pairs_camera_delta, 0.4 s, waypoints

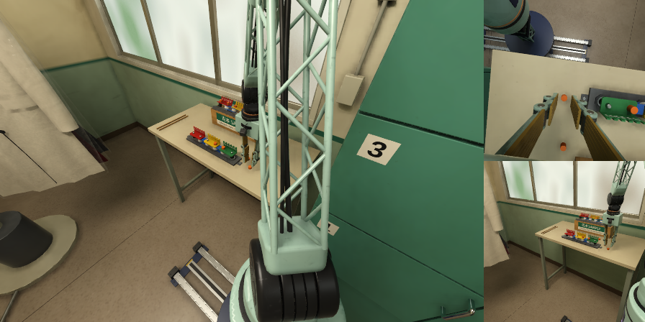R 40 -7 897, -1 73 68, -79 -42 45, 36. Base. Camera 665, 0 -74 -68

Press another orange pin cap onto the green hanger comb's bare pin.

position x=+0 y=+11 z=+11 rotation rx=-0.3 ry=+0.8 rz=-0.1 | base forward=-1 left=+0 turn_left=+0.0
